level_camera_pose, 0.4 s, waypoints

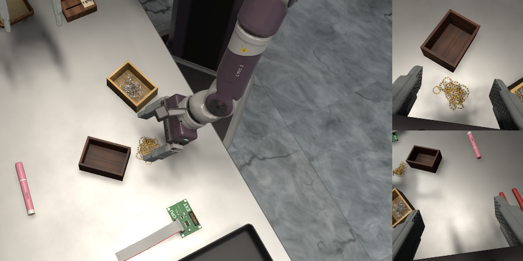R -217 1212 712, 13 73 -67, -98 -2 -21, 94. L 32 1334 514, -63 77 -10, -14 1 99, 90. Camera 2271, 9 93 37, 99 -10 0
R446803428513573433402498479094 L508833378437577490486501599090

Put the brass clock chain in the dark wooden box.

L507851379437577491486501599090
